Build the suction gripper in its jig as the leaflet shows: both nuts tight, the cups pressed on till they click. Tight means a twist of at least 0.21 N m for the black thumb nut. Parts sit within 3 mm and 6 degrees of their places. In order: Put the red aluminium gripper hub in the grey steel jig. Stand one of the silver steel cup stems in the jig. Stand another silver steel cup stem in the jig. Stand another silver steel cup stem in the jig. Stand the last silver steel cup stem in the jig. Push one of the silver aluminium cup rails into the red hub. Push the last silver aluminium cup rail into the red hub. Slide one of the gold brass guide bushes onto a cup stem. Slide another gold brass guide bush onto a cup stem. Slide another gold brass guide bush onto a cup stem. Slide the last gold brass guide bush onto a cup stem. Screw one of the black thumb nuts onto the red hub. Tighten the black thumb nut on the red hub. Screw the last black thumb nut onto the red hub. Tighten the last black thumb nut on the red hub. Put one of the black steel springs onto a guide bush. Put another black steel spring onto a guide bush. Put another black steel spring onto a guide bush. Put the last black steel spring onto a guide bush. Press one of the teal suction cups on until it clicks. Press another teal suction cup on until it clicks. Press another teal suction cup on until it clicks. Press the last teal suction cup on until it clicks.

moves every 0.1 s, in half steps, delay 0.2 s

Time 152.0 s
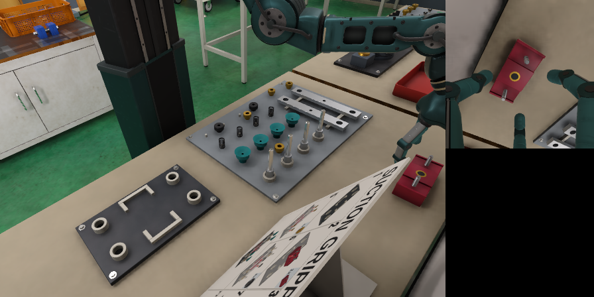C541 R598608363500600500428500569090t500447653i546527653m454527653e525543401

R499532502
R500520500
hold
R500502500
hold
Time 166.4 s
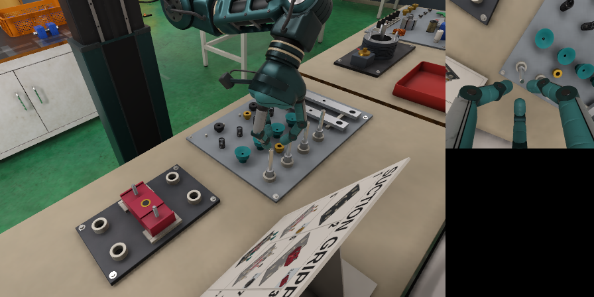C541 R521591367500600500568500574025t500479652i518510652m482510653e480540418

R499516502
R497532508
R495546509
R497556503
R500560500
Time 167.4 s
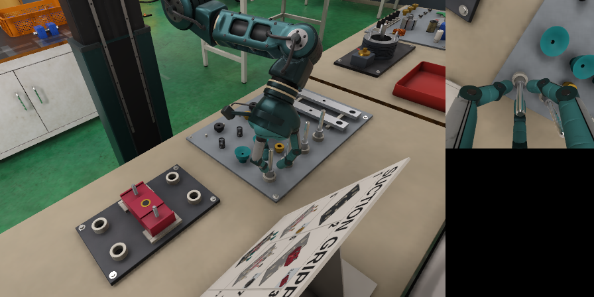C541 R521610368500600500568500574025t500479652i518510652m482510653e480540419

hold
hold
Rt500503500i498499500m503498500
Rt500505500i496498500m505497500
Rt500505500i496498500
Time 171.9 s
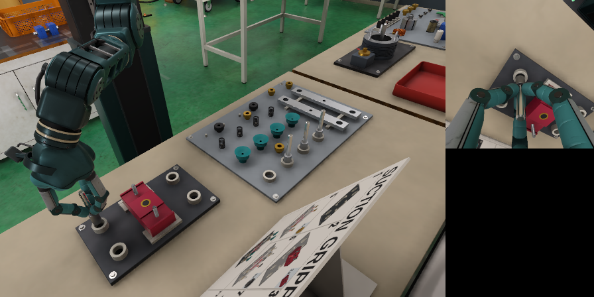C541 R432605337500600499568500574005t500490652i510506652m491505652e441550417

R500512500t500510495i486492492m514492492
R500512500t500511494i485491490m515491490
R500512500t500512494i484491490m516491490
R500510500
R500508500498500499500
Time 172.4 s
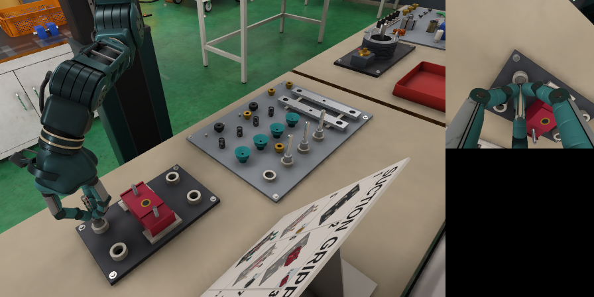C541 R432608337500600500568500574004t500490652i510506652m491505652e441550417

hold
hold
hold
Rt500506497i492495496m508495495
Rt500500499i499500500m501500500
Rt500499500i501500500m499500500
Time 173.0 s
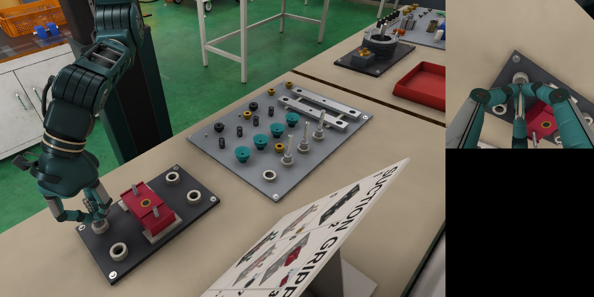C541 R432610337501600499568500574005t500490652i510506652m491505652e441550417

Rt500499500i501501500m499501500
Rt500498500i502501499m498501499
Ri502501499m498501499
Rt500492500i507504500m493504500
Ri505503500
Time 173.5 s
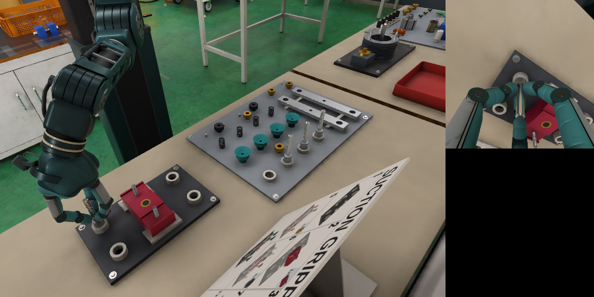C541 R432610337501600499568500574011t500487652i513507652m489506652e441550417

hold
Ri501501500
hold
hold
R500490500
R500476500
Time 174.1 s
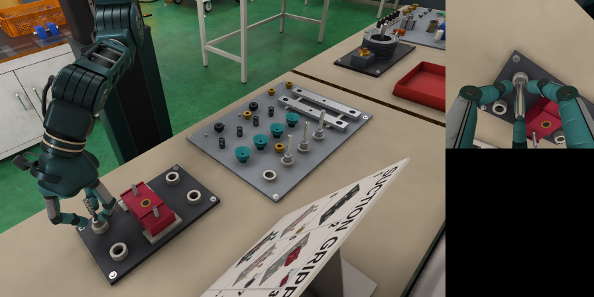C541 R432610337501600499568500574024t500480652i518510652m482510653e441550417

R500458500
R502442501
R504430501
R511430506
R541444518503498499500
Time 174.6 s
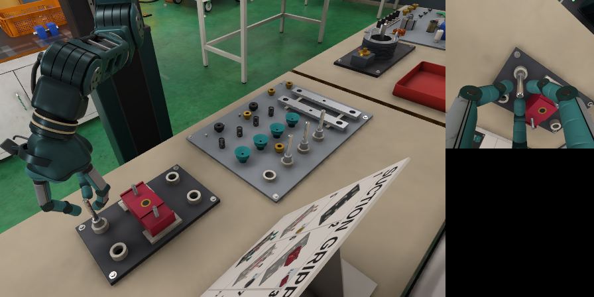C541 R432597337501600498568501574024t500480652i518510652m482510653e441550417

R574462531503496499500
R593480537502496501500
R598494541502496501500
R600500541502496501500
R598500541500496500500
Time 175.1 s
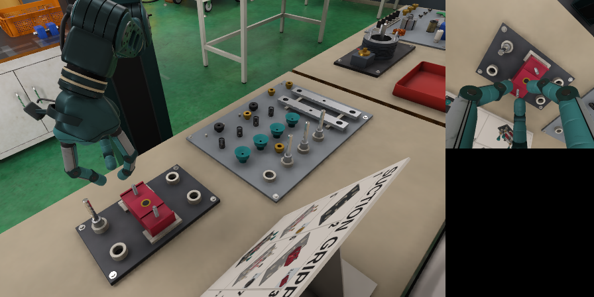C541 R452587346501600499565500576024t500480652i518510652m482510653e447551420

R596500540501496498500
R598500541503496499500
R598500541502496501500
R599500539500496500500
R601500539501496498500
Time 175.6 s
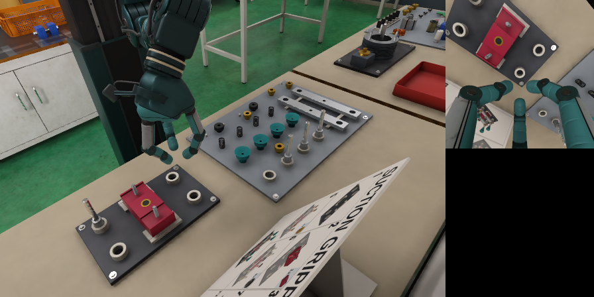C541 R479587357500600499562501578024t500480652i518510652m482510653e456551424

R600500541503496499500
R596498540503496499500
R598498541501494498500
R598500541
R598500541500496500500
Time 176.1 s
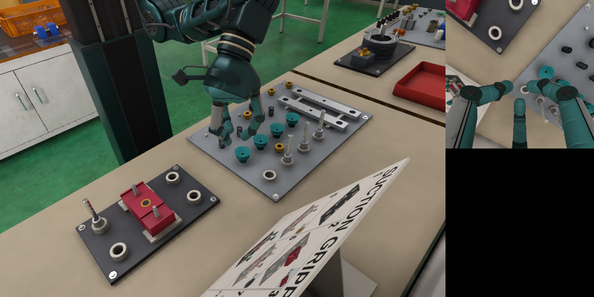C541 R506587368500600499559500581024t500480652i518510652m482510653e468547424

R591502538502496501500
R582506533503496499500
R561516524
R541524516501498498500
R520524509
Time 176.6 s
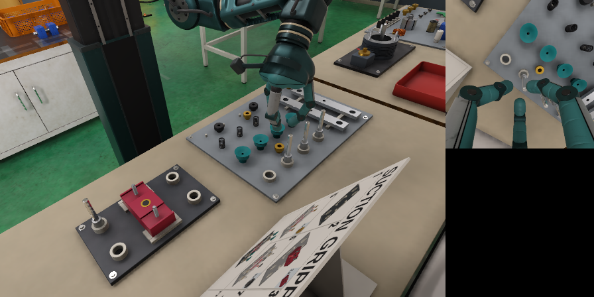C541 R530589378500600500556500583024t500480652i518510652m482510653e482540424

R507518504
R500510500
hold
hold
hold
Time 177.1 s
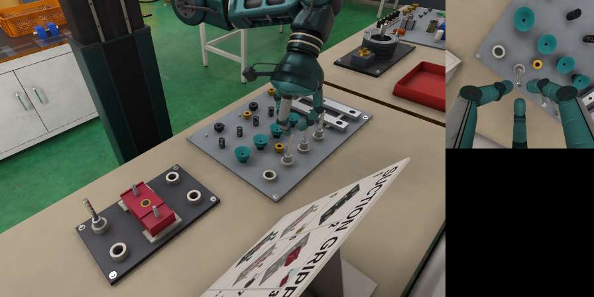C541 R532593379500600500556500583024t500480652i518510652m482510653e484540424

R501514498
R501528498
R500542500
R500552500
R500552500
R500546500
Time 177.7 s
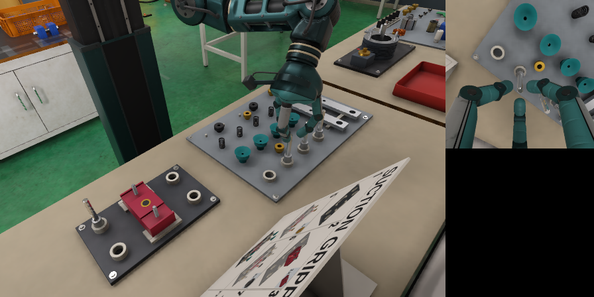C541 R532601379500600500556500583024t500480652i518510652m482510653e484539424

R500532500
R500520500
R500508500
hold
hold
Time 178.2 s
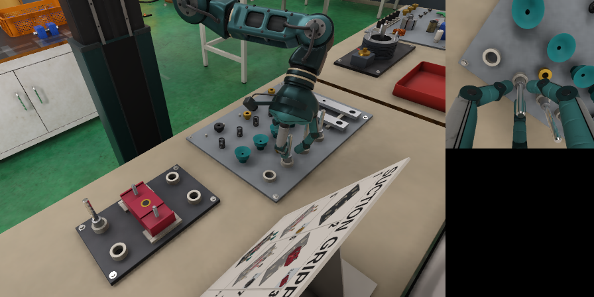C541 R532610379500600500556500583024t500480652i518510652m482510653e485538424

Rt500505500i497498501m505497500
hold
Rt500505500i496498500m505497500
Rt500505500i495497500m505497500
Rt500505500i495497500m505497500
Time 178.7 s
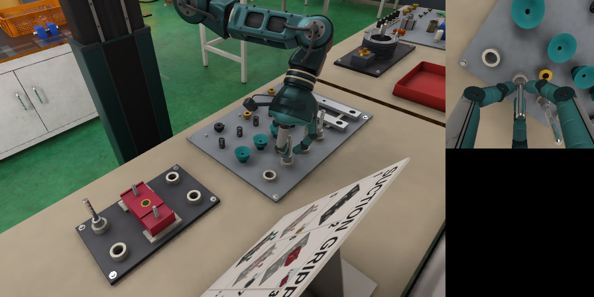C541 R532610379500600500556500583016t500484652i515509653m487508653e485539424

Rt500505500i495497500m505497500
Rt500505500i495497499m506497499
Rt500503498i495497497m505497497
Rt500507495i489494493m511494492
Rt500512492i484491489m517490488
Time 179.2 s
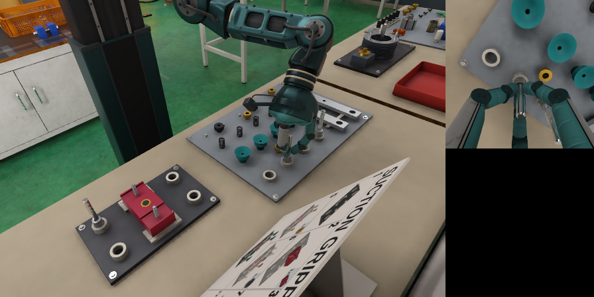C541 R532610379500600500556500583006t500489653i511506653m491505654e485539424

R500494500i484491489
R500484500i484491490
R487472494
R467464479
R444464465
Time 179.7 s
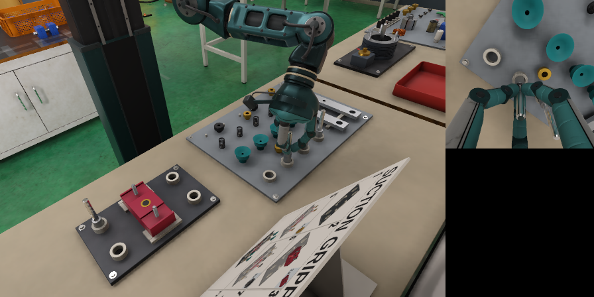C541 R531607378500600500556500583004t500490652i510506652m492505652e483540424

R423470452
R411476443499502502500
R408478440
R408480440
R408480440
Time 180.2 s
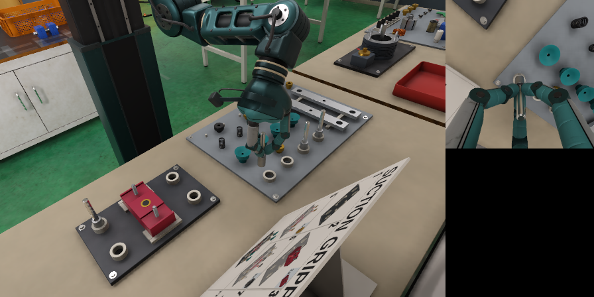C541 R511599365500600500557500582004t500490652i510506652m492505652e470546422

R409482443
R408482440
R408482440500502500500
R410480441
R408480440
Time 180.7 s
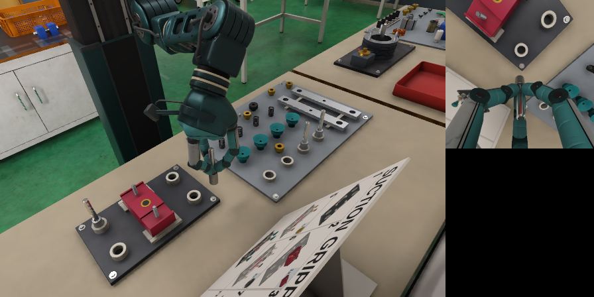C541 R485594349500600501557499582004t500490652i510506652m492505652e460547417

R407484442
R409490443
R408498440497502501500
R411510443
R422526449
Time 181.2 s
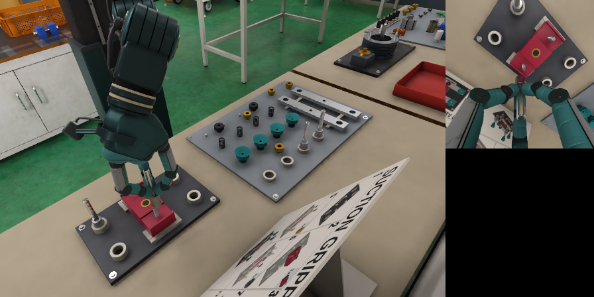C541 R460590332500600500558499582004t500490652i510506652m492505652e451545408

R441540462
R463546477
R482542490
R497528497
R500516500
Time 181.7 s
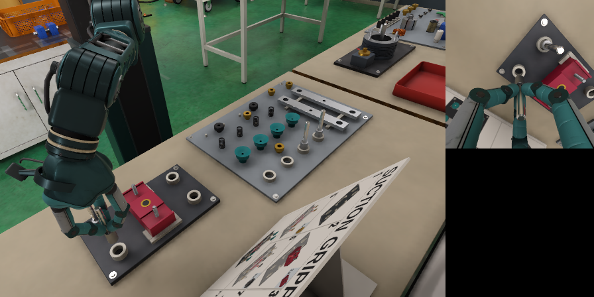C541 R445601323500600500558500581004t500490651i510506652m492505652e446542403

hold
hold
hold
R502508501503500499500
R504516501
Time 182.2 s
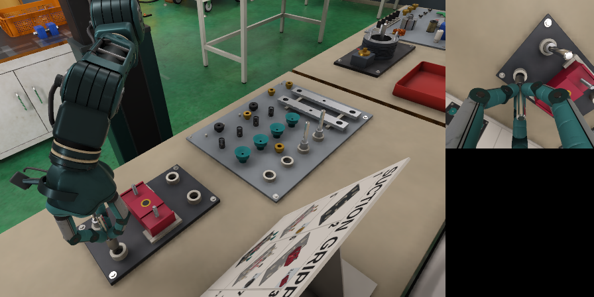C541 R445603323500600500558500581004t500490651i510506652m492505652e446543403

R503514499
R500512500
R500510500
R500512500
R500512500
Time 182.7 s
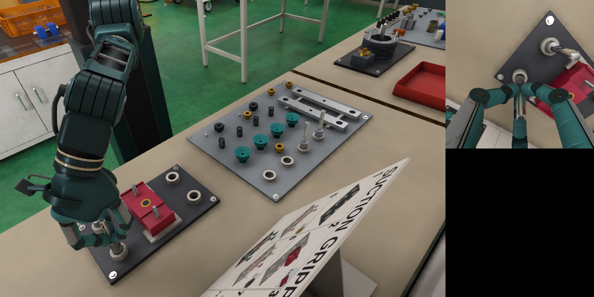C541 R445606323501600501558499581004t500490651i510506652m492505652e446542402

R500512500
R500510500
R500508500
hold
hold
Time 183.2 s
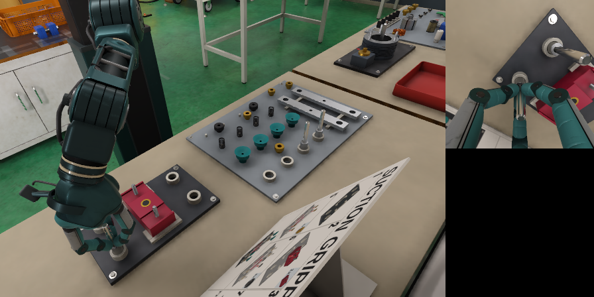C541 R446610323501600501558499581004t500490651i510506652m492505652e446542401

R500500500501500498500
hold
hold
Rt500508496i488493493m512492492
Rt500503499i496498498m504497498
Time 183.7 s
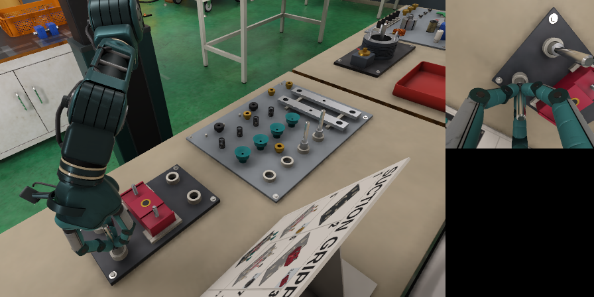C541 R446610323501600501558498581006t500489652i510506652m491505653e446541401

Rt500499500i501500500m499500500
Rt500499500m499501500
Rt500498500i501501500m499501500
Rt500498500i502501500m498501500
Rt500494500i505503500m494504500
Rt500493500i506504500m493504500
hold
Rt500497500
hold
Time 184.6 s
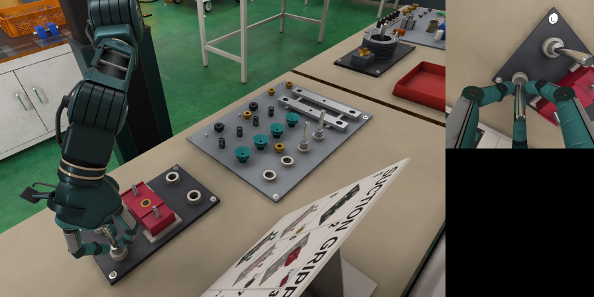C541 R446610323501600501558498581022t500481652i517510652m483510653e446541401

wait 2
R500490500
R500476500
R499458502
R501440503
R501430503
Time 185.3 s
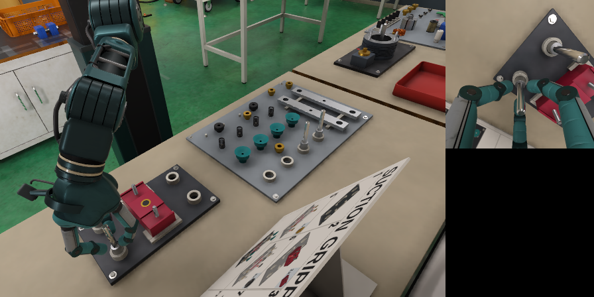C541 R445606323501600501558498581025t500480652i518510653m482510653e446542402

R505426504502500501500
R525428514
R549434531502498501500
R570464548502496501500
R584492557500496500500
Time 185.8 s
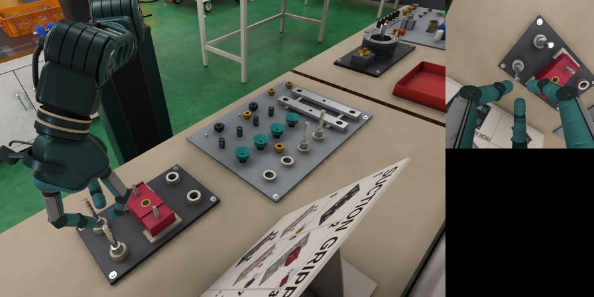C541 R449587325501600501558498581025t500480652i518510653m482510653e448543403

R589506561500496500500
R589508561500496500500
R588508558500496500500
R586510558502496501500
R588510560502496501500
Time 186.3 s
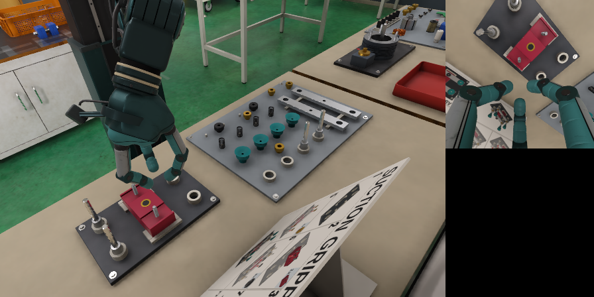C541 R473585341500600500555499584025t500480652i518510653m482510653e456547414

R588508560501496498500
R588506560501496498500
R588508558500496500500
R590508559500496500500
R590508559500494500500
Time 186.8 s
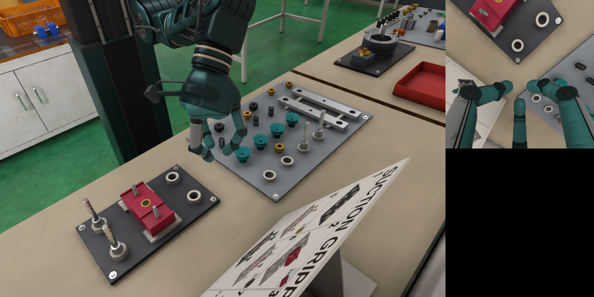C541 R497587358500600500552500586025t500480652i518510653m482510653e465547421

R588508560
R588508560503496499500
R588508560503496499500
R588506558501496498500
R581506554500496500500
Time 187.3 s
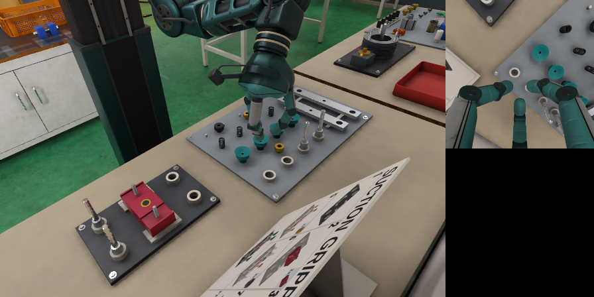C541 R522590375500600500548500588025t500480652i518510653m482510653e477544425

R572506549500496500500
R560508541501496498500
R546510532
R529510520
R514508509
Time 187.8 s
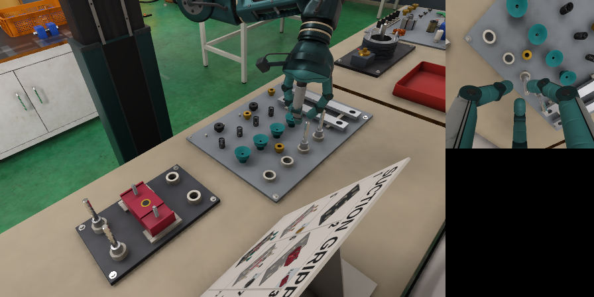C541 R541592388500600500545500589025t500480652i518510653m482510653e489537429

R505506504
hold
hold
hold
R499514497
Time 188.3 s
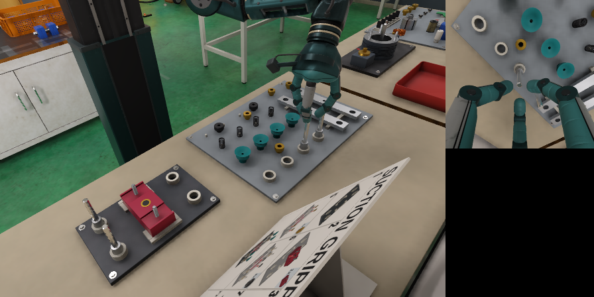C541 R545593391500600500545500589025t500480652i518510653m482510653e490536429

R499528497500498500500
R500542500
R500552500
R500552500
R500546500
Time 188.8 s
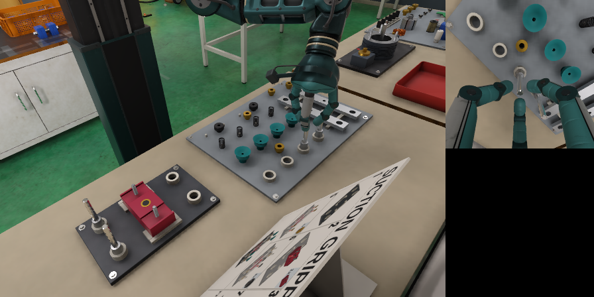C541 R544602390500600500544500590025t500480652i518510653m482510653e491536429

R500534500
R500520500
R500508500
hold
hold
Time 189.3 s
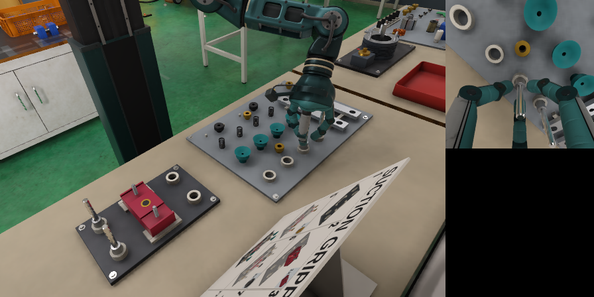C541 R545610390500600500544500590025t500480652i518510653m482510653e493534428

Rt500504501i496497500m505497500
hold
Rt500505500i495497500m505497500
Rt500506500i495497500m505497500
Rt500506500i495497500m505497500
Rt500506500i495497500m506497500
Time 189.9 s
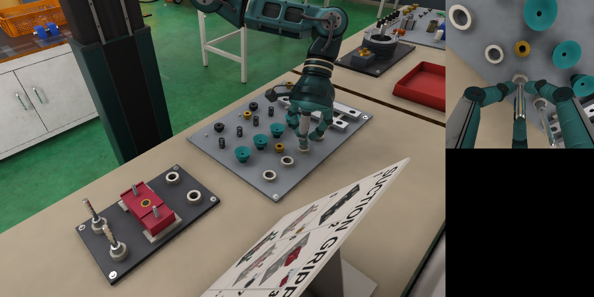C541 R544610390500600500544500590014t500484653i514508653m487507653e492535428

Rt500506499i495497499m504498499
Rt500505497i494496496m507496495
Rt500509494i488493492m513492491
Rt500513492i483490488m518490487
R500494500m517490489
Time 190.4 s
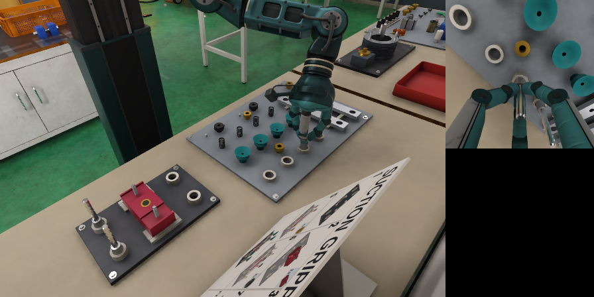C541 R544610390500600500544500590006t500489653i510506653m491505653e492535428

R500482500
R491468497i484491490
R471456493
R444458486
R417468477
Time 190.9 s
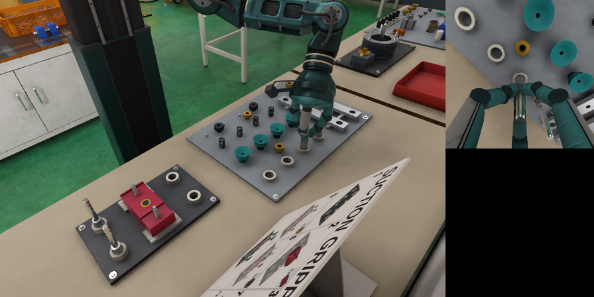C541 R543605390500600500544500590004t500490652i509505652m491505652e488538429

R397478473
R392486471499502502500
R392492471
R394496471
R396498472
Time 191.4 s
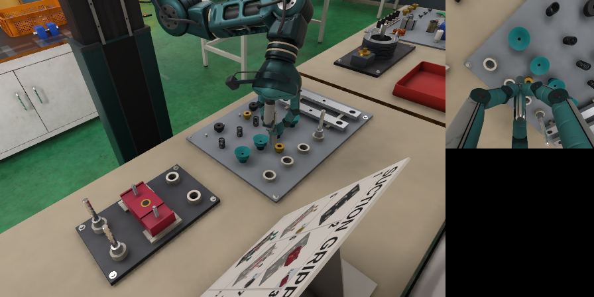C541 R518598383500600500545500589004t500490652i509505652m491505652e467550432

R394498471
R394500471
R394502471
R398504471500502500500
R406508473
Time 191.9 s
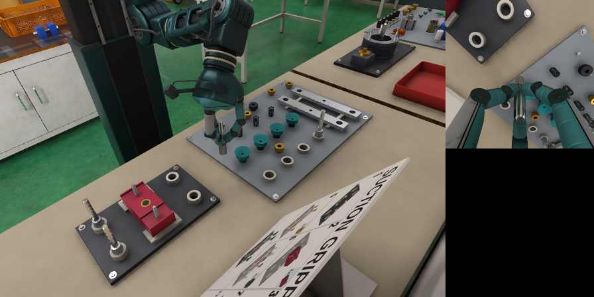C541 R488597375500600500545500589004t500490652i509505652m491505652e449554437

R421512478
R436516483
R457518490
R478518495
R491512497
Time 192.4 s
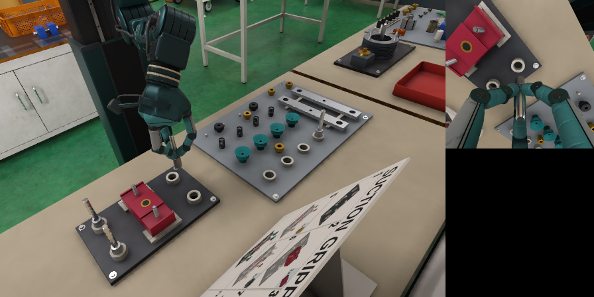C541 R466601369501600501545499589004t500490652i509505652m491505652e443555442

hold
hold
hold
R500508500499500502500
R500516500
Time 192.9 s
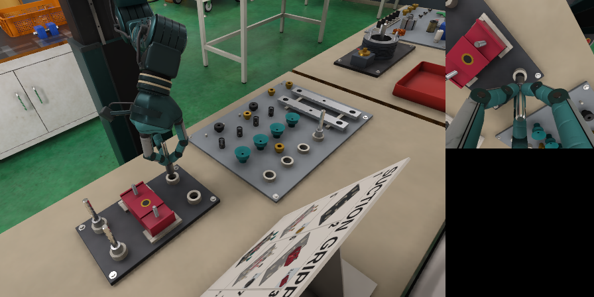C541 R464603368500600500545500589004t500490652i509505652m491505652e443555442

R500514500
R500510500
R500510500
R500512500
R500514500
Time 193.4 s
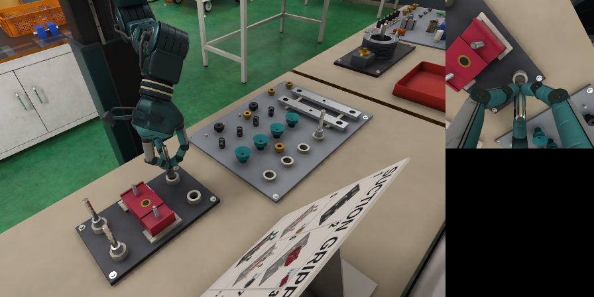C541 R464606368500600500545500589004t500490652i509505652m491505652e442555442

R499512502
R499510502
R500508500
hold
R500500500
